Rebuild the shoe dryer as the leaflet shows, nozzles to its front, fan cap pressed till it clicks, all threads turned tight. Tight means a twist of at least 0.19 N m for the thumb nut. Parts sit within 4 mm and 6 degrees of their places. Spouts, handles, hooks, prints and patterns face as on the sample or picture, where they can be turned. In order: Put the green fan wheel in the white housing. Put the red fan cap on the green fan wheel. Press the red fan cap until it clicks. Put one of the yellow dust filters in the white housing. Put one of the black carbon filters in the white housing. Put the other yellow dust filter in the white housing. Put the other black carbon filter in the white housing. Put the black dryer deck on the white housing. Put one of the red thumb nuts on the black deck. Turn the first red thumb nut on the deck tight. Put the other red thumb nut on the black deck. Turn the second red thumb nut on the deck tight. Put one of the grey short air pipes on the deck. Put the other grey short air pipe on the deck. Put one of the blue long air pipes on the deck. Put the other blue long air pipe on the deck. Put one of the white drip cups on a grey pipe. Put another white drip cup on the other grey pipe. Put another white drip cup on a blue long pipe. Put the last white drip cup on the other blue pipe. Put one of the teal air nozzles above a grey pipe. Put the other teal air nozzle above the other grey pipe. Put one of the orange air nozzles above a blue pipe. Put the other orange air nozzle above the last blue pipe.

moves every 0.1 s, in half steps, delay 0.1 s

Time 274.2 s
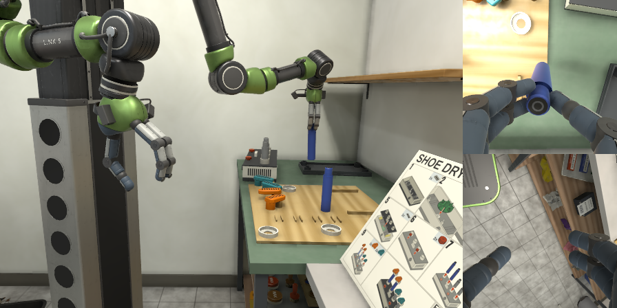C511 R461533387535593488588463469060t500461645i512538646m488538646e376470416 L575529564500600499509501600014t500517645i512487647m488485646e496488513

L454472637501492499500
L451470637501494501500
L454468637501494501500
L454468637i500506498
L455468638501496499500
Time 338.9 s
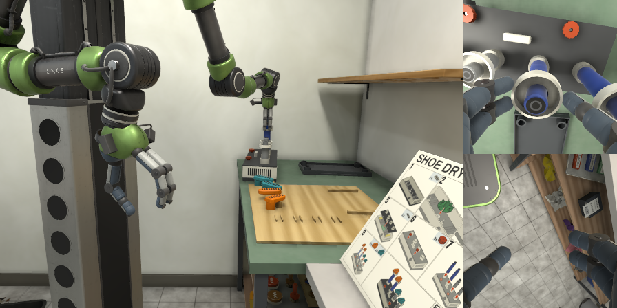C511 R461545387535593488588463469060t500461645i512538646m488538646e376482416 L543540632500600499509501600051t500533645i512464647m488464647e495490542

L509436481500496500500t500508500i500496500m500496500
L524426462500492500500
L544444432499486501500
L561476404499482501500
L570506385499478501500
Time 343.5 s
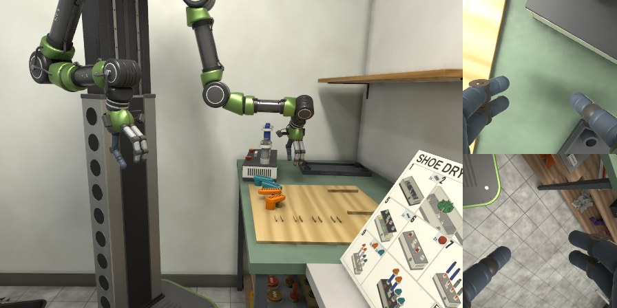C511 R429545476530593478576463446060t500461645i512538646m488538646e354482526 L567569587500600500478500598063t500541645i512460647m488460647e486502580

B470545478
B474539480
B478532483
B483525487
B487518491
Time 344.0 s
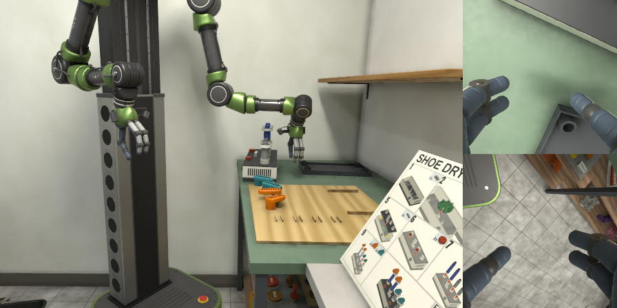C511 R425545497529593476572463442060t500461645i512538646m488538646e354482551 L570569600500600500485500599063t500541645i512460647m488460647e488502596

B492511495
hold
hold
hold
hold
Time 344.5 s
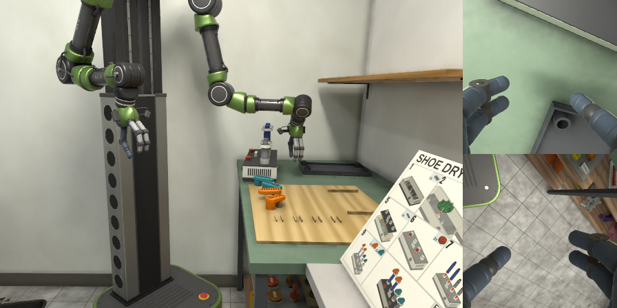C511 R424545501528593476572463441060t500461645i512538646m488538646e354482558 L570569602500600500486500599063t500541645i512460647m488460647e489502601

hold
hold
hold
R499492501e500494500 L499492501e500494500
R499478499e500478500 L499478499e500478500
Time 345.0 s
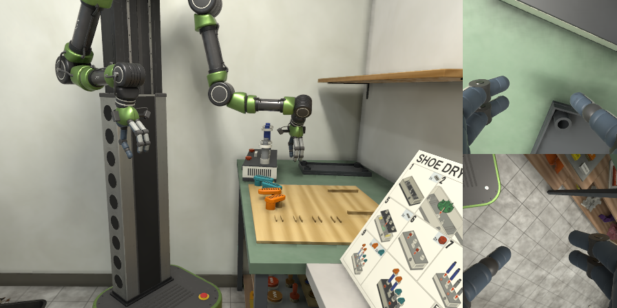C511 R424545501528593476572463441060t500461645i512538646m488538646e354482558 L571569602500600500486500599063t500541645i512460647m488460647e489502601

R499460499e500460500 L499458499e500460500
R499448499e500448500 L499446499e500448500
R497444500e500444500 L497442500e500444500
R499450501e500448500 L499450501e500448500
R499466501e500464500 L499466501e500464500
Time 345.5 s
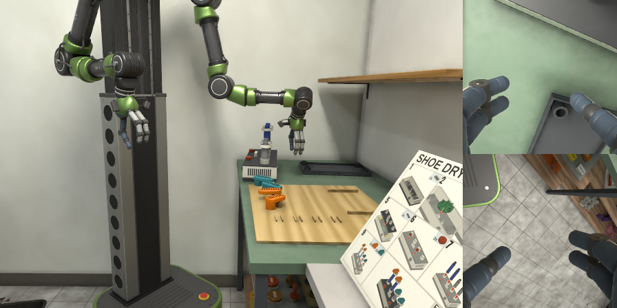C511 R424536501528593476572463441060t500461645i512538646m488538646e354475558 L571560602500600500486500599063t500541645i512460647m488460647e489495601

hold
hold
hold
L499482499
L494468495500502500500
L480464471503510503500
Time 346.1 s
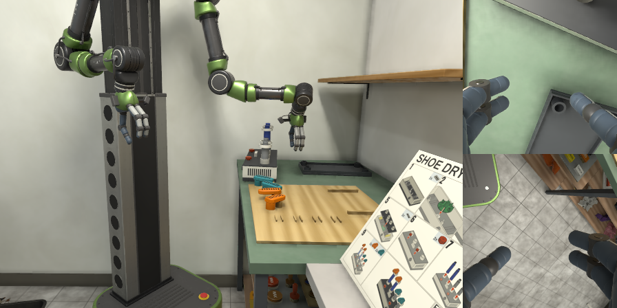C511 R424533501528593476572463441060t500461645i512538646m488538646e354470558 L571557602500600500486500599063t500541645i512460647m488460647e489490601

R497500500 L462474441503520506500
L446494410506530508500
L437512394506538511500
L433524387505542513500
L433528387505544513500
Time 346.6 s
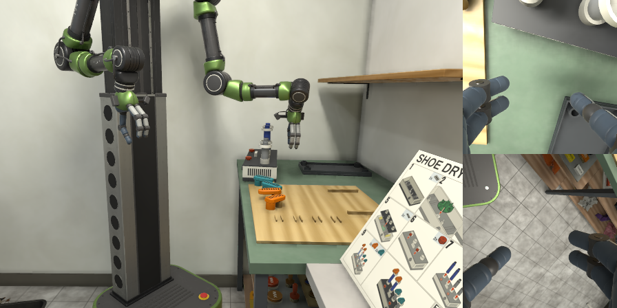C511 R424534501528593476572463441060t500461645i512538646m488538646e354470558 L562554588496600504504496600063t500541645i512460647m488460647e484491600

L434530388503544514500
L434530391503544514500
L434528391502544515500
L436528392501544514500
L436528392501544514500
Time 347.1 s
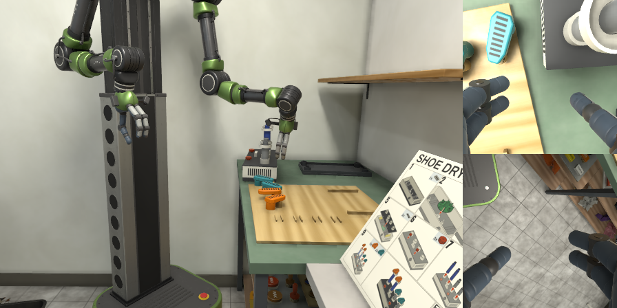C511 R424534501528593476572463441060t500461645i512538646m488538646e354470558 L550559567489599510532494595063t500541645i512460647m488460647e482491597

L437530394499542516500
L437536399499540516500
L446542410499534513500
L462548438499524510500
L480546468
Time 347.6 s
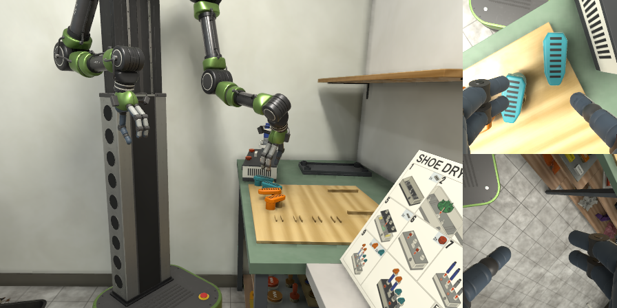C511 R424534501528593476572463441060t500461645i512538646m488538646e354470558 L536567544482597515560498580063t500541645i512460647m488460647e485489586

L492532490
hold
L499504501
hold
hold
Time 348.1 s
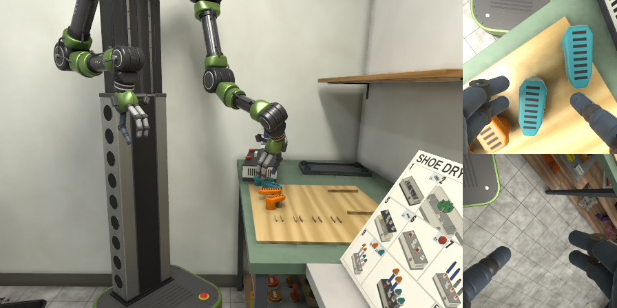C511 R424534501528593476572463441060t500461645i512538646m488538646e354470558 L534573541481597516563500578063t500541645i512460647m488460647e486489584

L500500494
L502500489
L502500483
L502498483
hold
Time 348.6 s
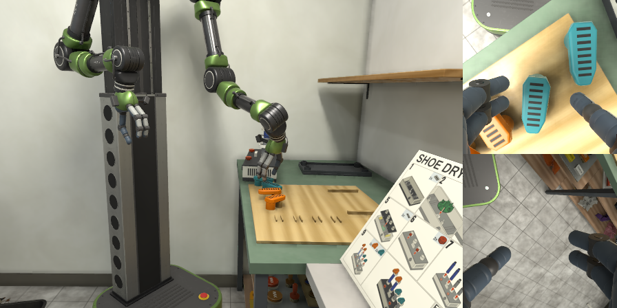C511 R424534501528593476572463441060t500461645i512538646m488538646e354470558 L535573539481597515563500578063t500541645i512460647m488460647e487488582

L500498494
hold
hold
hold
L499514501499502499500t500496501i500504500m500504500
L499530501t500495501i500505500m500505500
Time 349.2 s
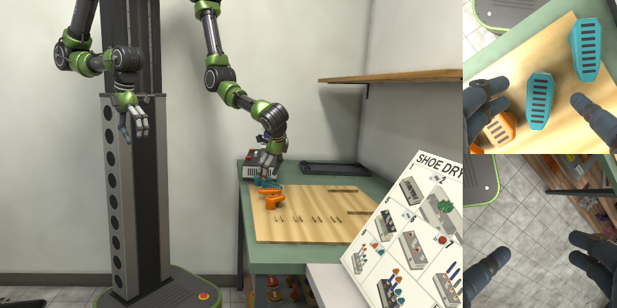C511 R424534501528593476572463441060t500461645i512538646m488538646e354470558 L535573538481597515563500578062t500540645i512461647m488461647e488488582

L499542501t500495500m500505500
L499542501t500495500i500505500m500505500
L499532501t500495500i500505500m500505500
L499522501t500495500i500505500m500505500
Lt500495500i500506500m500505500
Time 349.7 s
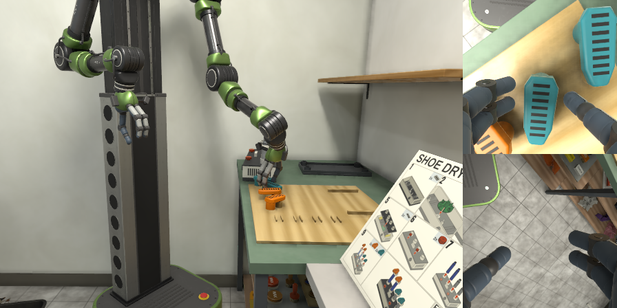C511 R424534501528593476572463441060t500461645i512538646m488538646e354470558 L535580538482597515564500577048t500533646i512467647m488467647e489487579

Lt500494500i500506500m500506500
Lt500494500i500506500m500506500
L500500503t500494500i500506500m500506500
Lt500494500i500506500m500506500
Lt500499500i500501500m500506500
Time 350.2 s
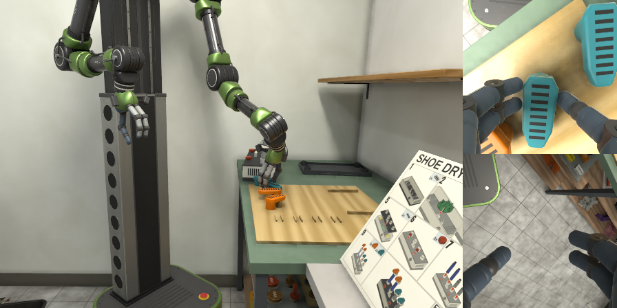C511 R424534501528593476572463441060t500461645i512538646m488538646e354470558 L535581538482597515564500577033t500525646i512475647m488475647e490486578

L499502501t500498499i500502499m500501499
Lt500492497i500507498m500505498
Lt500485495i500512497m500510497
L499498501t500481493i500515495m500514496
L499482501i500515495
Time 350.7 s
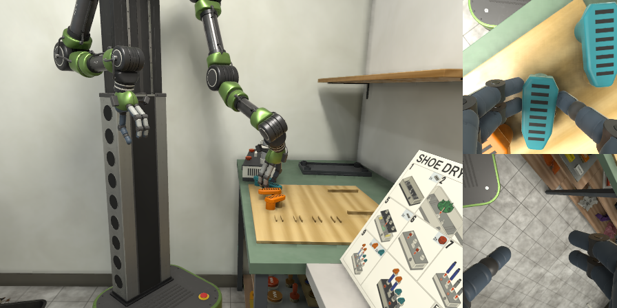C511 R424534501528593476572463441060t500461645i512538646m488538646e354470558 L535582538482597515564500577030t500523645i512476647m488477646e490486578

L499462501t500483494
L500430503500496497500
L502406507500492494500
L504408517498480487500
L505422524495470482500
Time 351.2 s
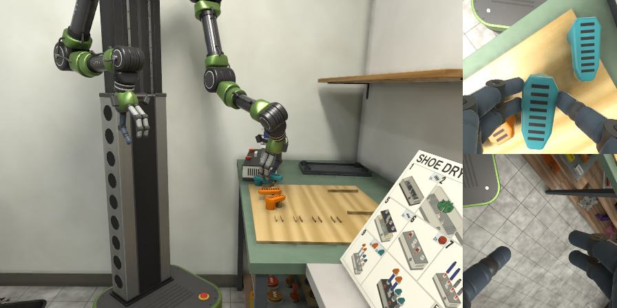C511 R424534501528593476572463441060t500461645i512538646m488538646e354470558 L535570539483598514562499579029t500523645i512476647m488477646e487488583

L508444529492462476500
L510458531492460473500
L510470531490460475500
L510476531490460475500
L510480531489460476500
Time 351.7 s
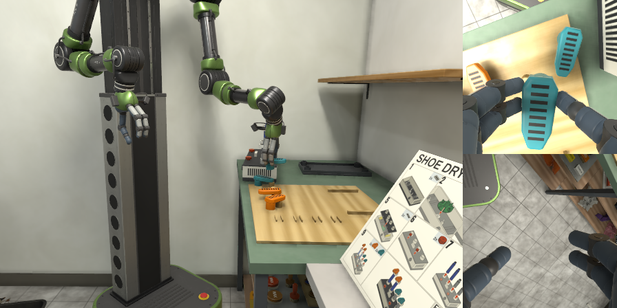C511 R424534501528593476572463441060t500461645i512538646m488538646e354470558 L537560544497600506538496592029t500523645i512476647m488477646e481491592

L510482531486458477500
L510484531485458478500
L508486529484460480500
L511486529484460480500
L514486529482460481500
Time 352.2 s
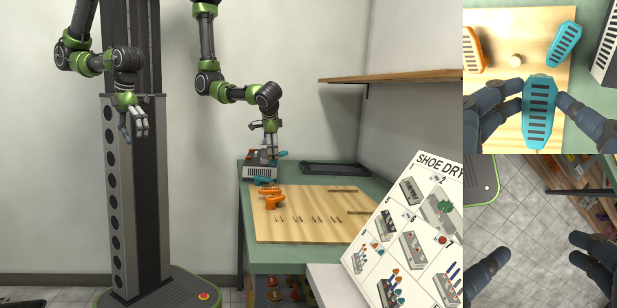C511 R424534501528593476572463441060t500461645i512538646m488538646e354470558 L540556550513599497510501600029t500523645i512476647m488477646e476492599

L515488528481458482500
L518488527481458482500
L520488529479458484500
L525486529480458487500
L527488530480458487500
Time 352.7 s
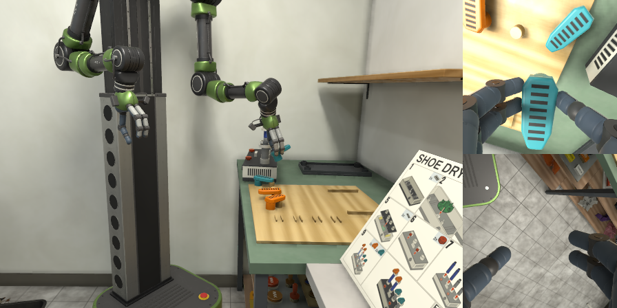C511 R424534501528593476572463441060t500461645i512538646m488538646e354470558 L544554556529595489478517596029t500523645i512476647m488477646e471492605

L531488528480458490500
L534488528480458490500
L535488527480460490500
L525490520485472492500
hold
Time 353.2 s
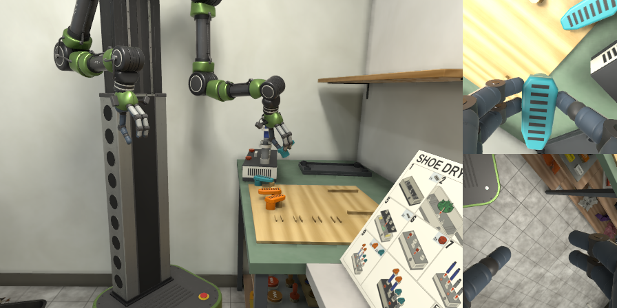C511 R424534501528593476572463441060t500461645i512538646m488538646e354470558 L552551561539591486454533583029t500523645i512476647m488477646e469492607

hold
L500500500500498500500
hold
hold
hold
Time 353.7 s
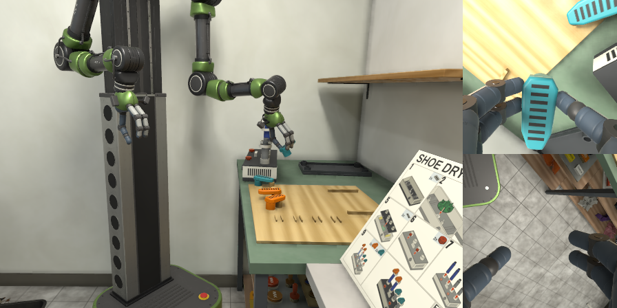C511 R424534501528593476572463441060t500461645i512538646m488538646e354470558 L552551562540591486452534581029t500523645i512476647m488477646e469492607

L513496509491488498500
L529492519484474496500
L544488526480462495500
L551486527478458494500
L554486527478458494500
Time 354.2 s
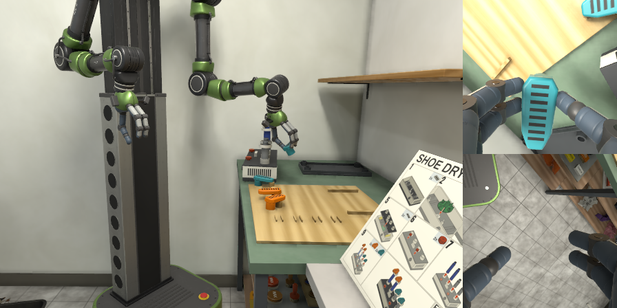C511 R424534501529593476572463441060t500461645i512538646m488538646e354470558 L557550564544589484442541571029t500523645i512476647m488477646e469492606

L556486527479458497500
L561486528479458497500
L565486527479458497500
L568488527479458497500
L572486528480458498500
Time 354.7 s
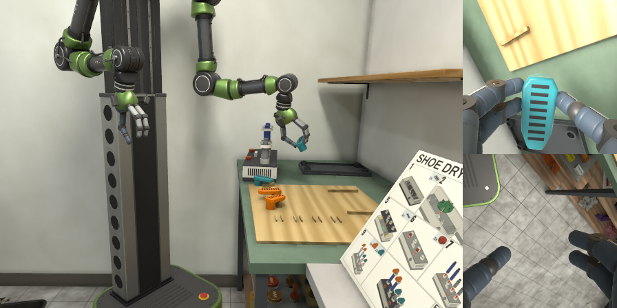C511 R424534501528593476572463441060t500461645i512538646m488538646e354470558 L571547570551585486425552540029t500523645i512476647m488477646e476492603

L571486529479458500500
L571484529479458500500
L562484530477458501500
L555484532479458502500
L544484532479458502500
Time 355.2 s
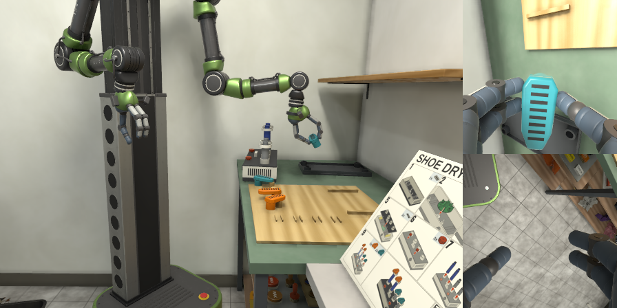C511 R424534501528593476572463441060t500461645i512538646m488538646e354470558 L585544577555583489417556508029t500523645i512476647m488477646e485491602

L535484532478460504500
L524486533479460505500
L516484533478460507500
L502484534479458508500
L490484534478458509500
